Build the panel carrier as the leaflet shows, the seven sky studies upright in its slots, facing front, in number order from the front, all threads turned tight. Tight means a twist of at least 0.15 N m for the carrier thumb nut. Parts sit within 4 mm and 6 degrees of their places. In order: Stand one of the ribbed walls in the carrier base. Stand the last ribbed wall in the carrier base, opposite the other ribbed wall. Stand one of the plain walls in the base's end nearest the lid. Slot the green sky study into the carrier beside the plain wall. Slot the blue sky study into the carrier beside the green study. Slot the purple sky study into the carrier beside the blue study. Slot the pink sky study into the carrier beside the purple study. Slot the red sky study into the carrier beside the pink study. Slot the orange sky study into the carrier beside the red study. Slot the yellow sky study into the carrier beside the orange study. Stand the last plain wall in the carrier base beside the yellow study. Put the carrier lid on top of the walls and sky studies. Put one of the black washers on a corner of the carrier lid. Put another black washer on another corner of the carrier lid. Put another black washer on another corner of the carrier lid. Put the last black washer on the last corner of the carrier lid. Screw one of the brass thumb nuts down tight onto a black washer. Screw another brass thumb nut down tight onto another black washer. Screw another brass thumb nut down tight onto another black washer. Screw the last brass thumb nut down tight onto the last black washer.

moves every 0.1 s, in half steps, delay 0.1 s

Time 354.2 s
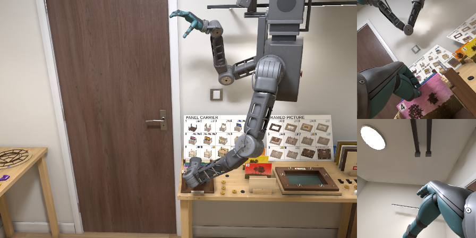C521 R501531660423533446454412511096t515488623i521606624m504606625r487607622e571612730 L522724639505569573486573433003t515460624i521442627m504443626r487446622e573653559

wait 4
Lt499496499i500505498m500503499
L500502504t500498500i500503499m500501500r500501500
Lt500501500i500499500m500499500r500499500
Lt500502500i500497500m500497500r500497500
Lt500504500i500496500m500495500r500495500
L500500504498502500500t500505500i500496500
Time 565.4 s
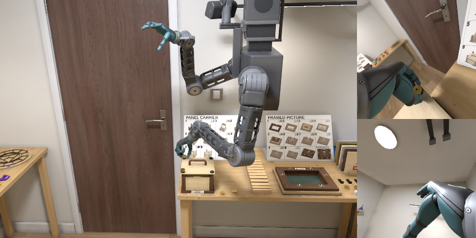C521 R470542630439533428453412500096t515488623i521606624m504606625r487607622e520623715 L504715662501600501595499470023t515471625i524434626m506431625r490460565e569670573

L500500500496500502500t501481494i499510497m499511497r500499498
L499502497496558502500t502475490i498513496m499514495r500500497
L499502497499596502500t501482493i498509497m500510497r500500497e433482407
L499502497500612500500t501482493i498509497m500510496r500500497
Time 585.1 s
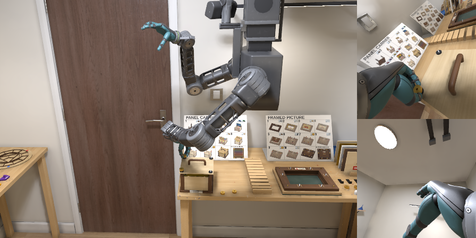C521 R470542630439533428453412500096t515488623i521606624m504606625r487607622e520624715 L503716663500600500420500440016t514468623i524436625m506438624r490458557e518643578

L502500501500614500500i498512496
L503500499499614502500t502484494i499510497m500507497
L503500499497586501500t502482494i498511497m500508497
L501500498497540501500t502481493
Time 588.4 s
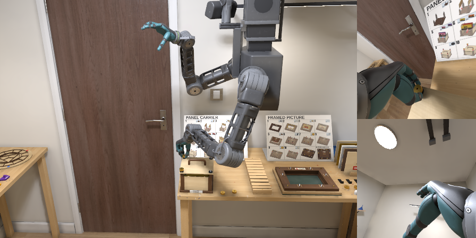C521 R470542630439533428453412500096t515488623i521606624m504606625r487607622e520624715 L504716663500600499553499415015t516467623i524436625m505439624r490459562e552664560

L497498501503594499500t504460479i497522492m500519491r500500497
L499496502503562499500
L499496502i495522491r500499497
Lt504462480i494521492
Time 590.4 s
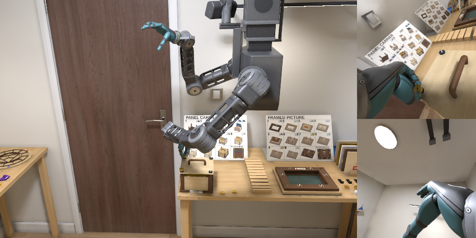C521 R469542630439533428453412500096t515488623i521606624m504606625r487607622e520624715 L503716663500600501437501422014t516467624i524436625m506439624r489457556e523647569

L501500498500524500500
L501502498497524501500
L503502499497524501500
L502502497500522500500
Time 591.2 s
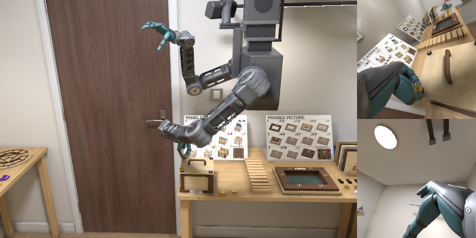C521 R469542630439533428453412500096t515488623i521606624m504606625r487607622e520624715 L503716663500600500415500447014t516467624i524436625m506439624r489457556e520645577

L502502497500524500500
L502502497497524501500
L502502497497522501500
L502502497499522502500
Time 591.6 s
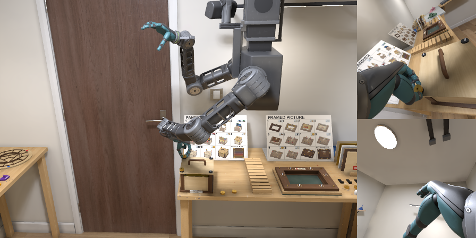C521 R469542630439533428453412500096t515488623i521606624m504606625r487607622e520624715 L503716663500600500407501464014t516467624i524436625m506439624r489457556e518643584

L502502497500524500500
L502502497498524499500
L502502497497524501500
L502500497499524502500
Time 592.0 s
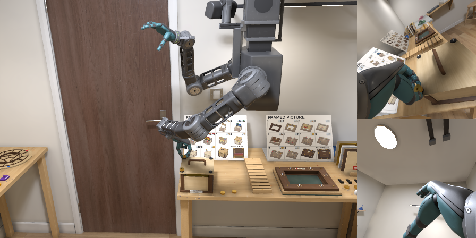C521 R469542630439533428453412500096t515488623i521606624m504606625r487607622e520624715 L503716664501600501402501479014t516467624i524436625m506439624r489457556e518642588

L501500496499524502500
L501502496499524502500
L502502497497524501500t502468485
L502500497498522499500
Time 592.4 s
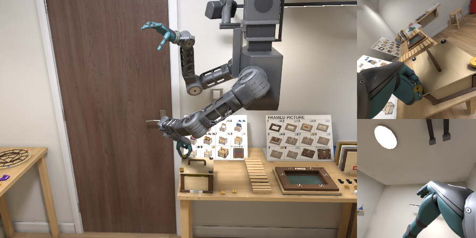C521 R470542630439533428453412500096t515488623i521606624m504606625r487607622e520624715 L503716664500600500400500499014t516467624i524436625m506439624r489457556e517640594

L501500496500514500500
hold
hold
L501502498499510502500
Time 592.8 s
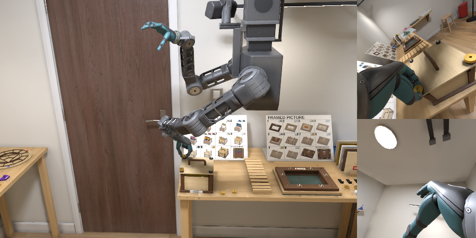C521 R470542630439533428453412500096t515488623i521606624m504606625r487607622e520624715 L503716664501600501400501505014t516467624i524436625m506439624r489457556e517639595

L501502498499520502500
L501500498497524501500e495486521
L501500496497522501500
hold
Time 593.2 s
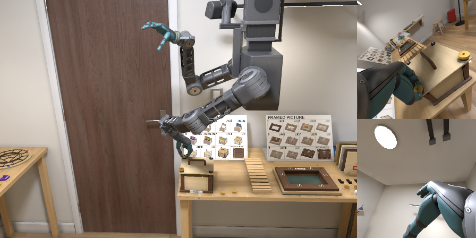C521 R470542630439533428453412500096t515488623i521606624m504606625r487607622e520624715 L503716664501600500402501519014t516467624i524436625m506440624r489457556e517638599

L501500496500504500500
hold
hold
L501502498499510502500
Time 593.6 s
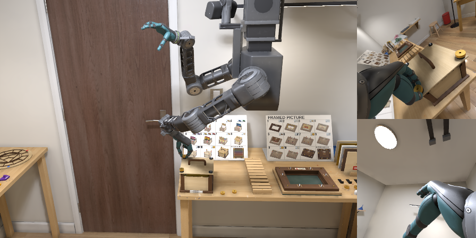C521 R470542630439533428453412500096t515488623i521606624m504606625r487607622e520624715 L503716664501600501403501523014t516467624i524436625m506440624r489457556e517637600

L501502498499518502500
hold
hold
hold
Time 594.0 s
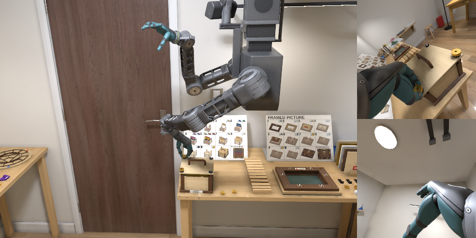C521 R470542630439533428453412500096t515488623i521606624m504606625r487607622e520624715 L503716664501600500405500530015t516467624i524436625m506440624r489457556e517636602

Lt500483494i498510497m500507497
Lt501500500i500501500m500501500
Lt500502500i500498500m500498500
Lt500503500i500496500m500496500
Lt499506500i500494500m500493500r500501502
L499500497t499506500i499495500m500492501r500501505
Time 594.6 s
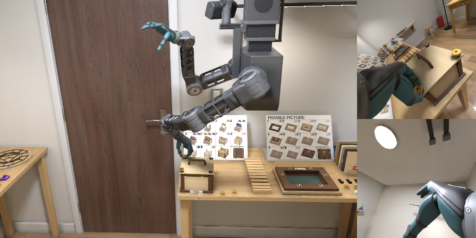C521 R470542630439533428453412500096t515488623i521606624m504606625r487607622e520624715 L503716663500600500405500530021t516471624i524433625m506437624r489457556e517636602

L498500499500502500500t499504500i499499500
Lt499501500m500499501r501501506
L500498500500500500500i500502500r501501505
L499496497500498500500r501501505
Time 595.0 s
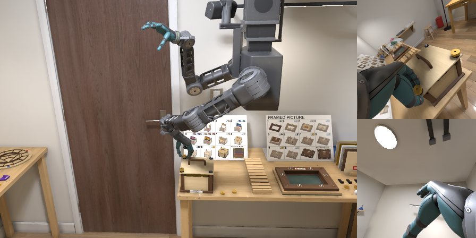C521 R470542630439533428453412500096t515488623i521606624m504606625r487607622e520624715 L503716663500600500405500531030t515475624i523431625m506431626r490459562e517636602

L499496494500476500500
L499498497500438500500
L499502497500410500500
L498500499503398499500e508530402
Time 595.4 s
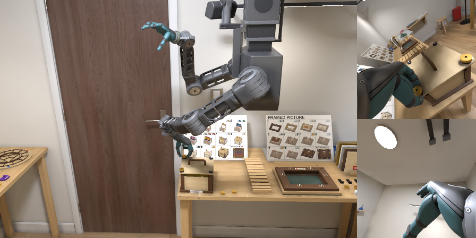C521 R470542630439533428453412500096t515488623i521606624m504606625r487607622e520624715 L503716663500600500400500502029t515475624i524432626m506432626r490460566e517638596

L498500499503396499500
L499500497503396499500
L501500498503396499500
L501500498503396499500
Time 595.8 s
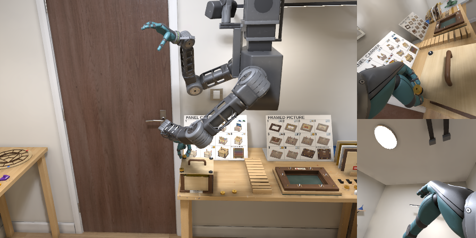C521 R470542630439533428453412500096t515488623i521606624m504606625r487607622e520624715 L503716662500600499432499426029t515475624i524432626m506432626r490460566e522646570

L500500500503398499500t500490500i500505500m500506500
L502500501503402499500
L500498500503420499500t500499500i500502500m500502499e537518455
L498498499502458501500t501491496i499506497m500506496r500500498
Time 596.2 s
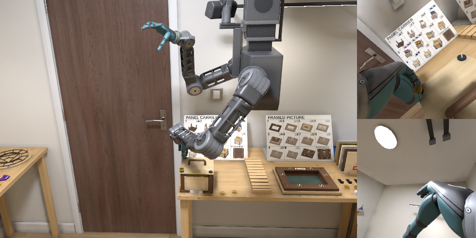C521 R470542630439533428453412500096t515488623i521606624m504606625r487607622e520623715 L503716662501600500488500401019t515468625i524434626m506435626r490460566e529650559

Lt504475489i498515495m500513493r500500497
Lt505463479i497522491m499519490
Lt505467482i497520492m499517492r500500497
Lt504472487i496519493m500515494r500500497
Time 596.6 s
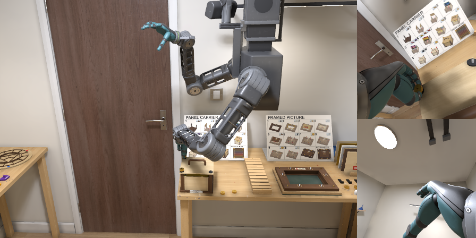C521 R470542630439533428453412500096t515488623i521606624m504606625r487607622e520624715 L503716662500600500499500400014t515465622i525435625m505438623r490459563e532652556

Lt504476490i496518494m501513495
L500498500500502500500r500500497
L500500500500508500500
L500502500500518500500r500499497
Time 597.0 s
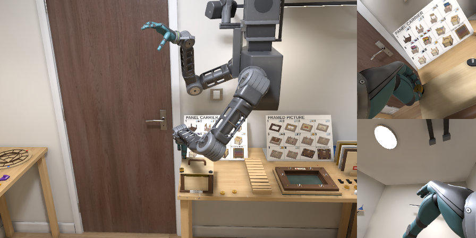C521 R470542630439533428453412500096t515488623i521606624m504606625r487607622e520623715 L503716662500600500498500400015t515466623i524435625m507438624r491459560e532652556

L501502498500528500500
L501502498498536499500
L501502498498538499500t502472488r499499498
L501502498500538500500t502468485i497521493m499514494
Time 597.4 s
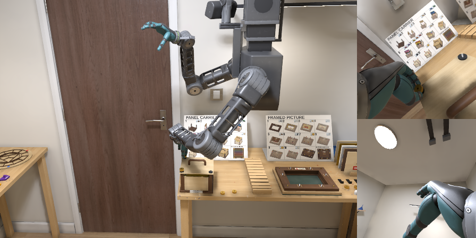C521 R470542630439533428453412500096t515488623i521606624m504606625r487607622e520624715 L503716662500600500477500403015t517466623i524435625m507439624r490458557e528650559

L502502497500536500500t503464481i497523491m498516492r499499499
L504502498498534499500t503463480i497524490m498517491
L504502498497532501500t503464480i497525490r500499500
L501502498499528502500m501515492
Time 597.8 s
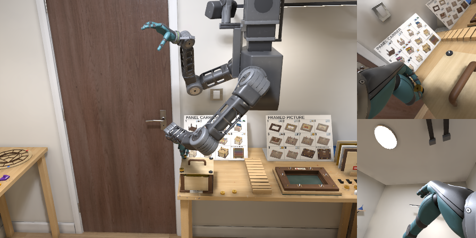C521 R470542630439533428453412500096t515488623i521606624m504606625r487607622e520624715 L503716662500600500453501412013t517465623i524435625m503440623r489457556e525648563

L502502501500526500500
L502502501498524499500
L502502501498524499500t501466481i495523491m502516492
L503502499500520500500
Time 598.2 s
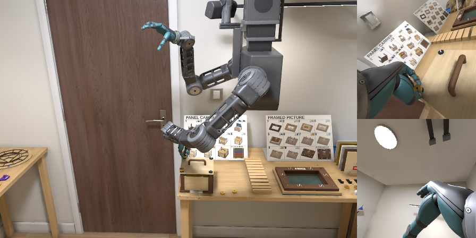C521 R469542630439533428453412500096t515488623i521606624m504606625r487607622e520624715 L503716662500600500438500422012t518464622i526436625m503440623r489457556e522647568

L503502499500512500500
Lt499466481
hold
hold
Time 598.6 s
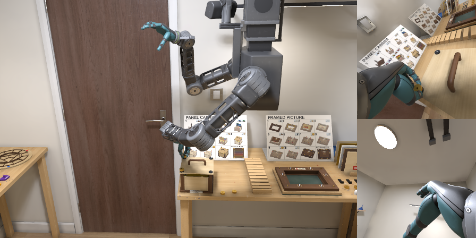C521 R469542630439533428453412500096t515488623i521606624m504606625r487607622e520624715 L502716662500600501432501427012t518464622i525436625m503440623r489457556e521646570

L503502499499510502500
L503502499499520502500
L503502499500524500500
L503502499498522499500
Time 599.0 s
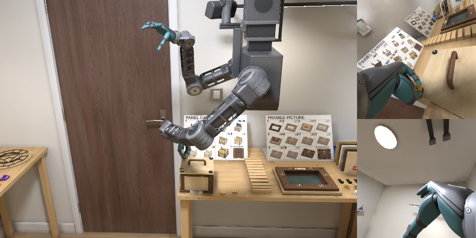C521 R469542630439533428453412500096t515488623i521606624m504606625r487607622e520624715 L502716663500600501425500433012t518464622i525436625m503440624r489457556e521645572

L503502499498514499500t498466481
hold
L504502498
hold
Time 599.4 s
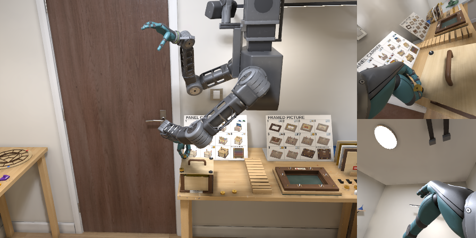C521 R469542630439533428453412500096t515488623i521606624m504606625r487607622e520624715 L502716663501600500420501440012t517465622i525436625m503440624r489457556e520645575

L504502498499502502500
L504502498499510502500
L503502499500518500500
L503502499498524499500
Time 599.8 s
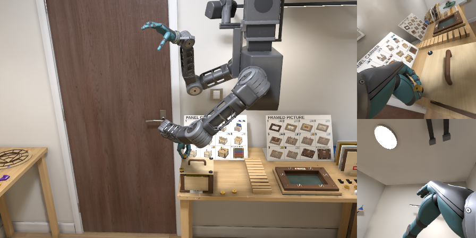C521 R469542630439533428453412500096t515488623i521606624m504606625r487607622e520624715 L503716663500600500418500443012t516465622i525436625m503440624r489457556e520644576

L504502498498524499500t498466482i495523490
hold
L504502498499506502500
L502502497499502502500
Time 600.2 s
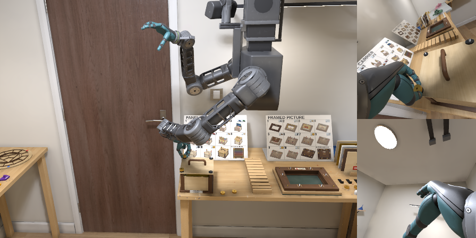C521 R469542630439533428453412500096t515488623i521606624m504606625r487607622e520624715 L503716663501600501411501454012t516465623i525436625m503440624r489457556e519643580

hold
L502502497500502500500
L502502497500510500500
L504502498498518499500t497466482
L503502499497522501500
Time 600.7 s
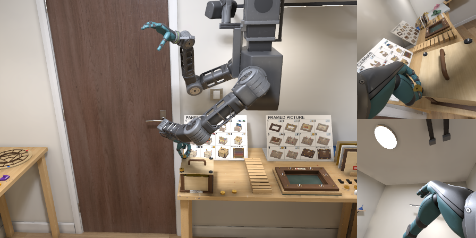C521 R469542630439533428453412500096t515488623i521606624m504606625r487607622e520624715 L503716663500600501409501458012t516465623i525436625m503440624r489457556e518643582

L502502497499524502500
L502502497500516500500
hold
hold
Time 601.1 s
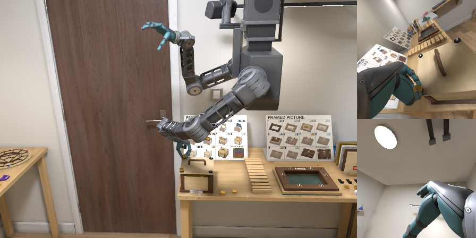C521 R469542630439533428453412500096t515488623i521606624m504606625r487607622e520624715 L503716663500600501405501470012t515465623i525436625m503440624r489457556e518642585

L501500498500500500500
hold
hold
hold
L500500500500500500500t496466482
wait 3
Lt498468484
L501500498t497484494i498511497m501508497
L502502497499502502500t500501500i500499500m500500501
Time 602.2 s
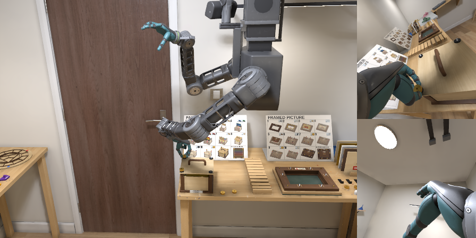C521 R470542630439533428453412500096t515488623i521606624m504606625r487607622e520624715 L503716663501600501405501470012t515465623i525436625m503440624r489457556e518642585

Lt500502500i500497500m500498500
L502502497497502501500t500504500i500496500m500496500
Lt499508500i500493500m501492500r500501503
Lt499509501i499496500m502491500r500502506
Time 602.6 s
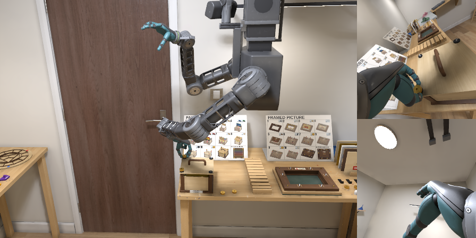C521 R470542630439533428453412500096t515488623i521606624m504606625r487607622e520624715 L503716663500600500404500470020t515469623i525433625m503436624r489457556e518642585

Lt500506501i499499500m502491500r501503507
Lm502498501r500502506
Lr500501504
Lr500500503
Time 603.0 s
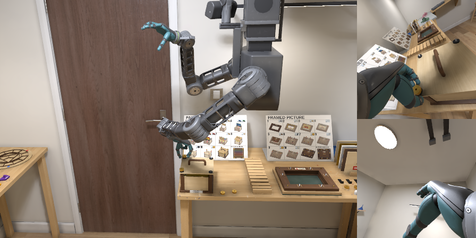C521 R470542630439533428453412500096t515488623i521606624m504606625r487607622e520624715 L503716662500600500404500471032t515477624i524430625m506429625r490460564e518642585

L504480498502498501500
L511452491502492501500m501501500
L522446474503482502500t500497500i500501500m501502499
L540460459506472502500t501488498i499506499m500506498r500500498
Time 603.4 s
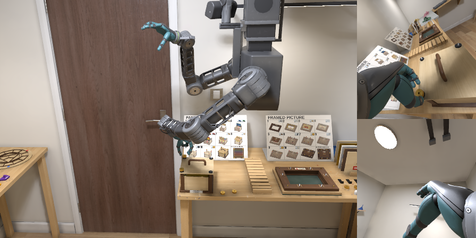C521 R470542630439533428453412500096t515488623i521606624m504606625r487607622e520624715 L505708660499600501406499465031t515476624i524430625m506430625r490460566e517642576

L553474449509466501500t500495499i499502499m500503499r500500499
L557480447509466504500t501487497i499507499m500507499r500500498
L556486449509466504500t499506501i500497501m500498501r500500501
L555492450509464504500i501497501
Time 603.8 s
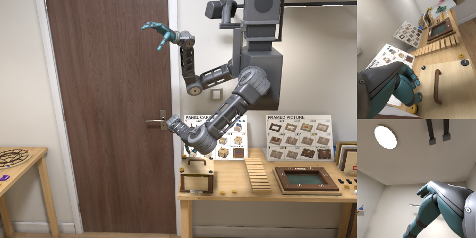C521 R470542630439533428453412500096t515488623i521606624m504606625r487607622e520624715 L515704651495600506416499445015t516466622i523436624m506436624r490460564e522644558

L555498450507464504500e552492405
L555500450506464506500r500500501
L555500450507466507500
L556500449508466506500
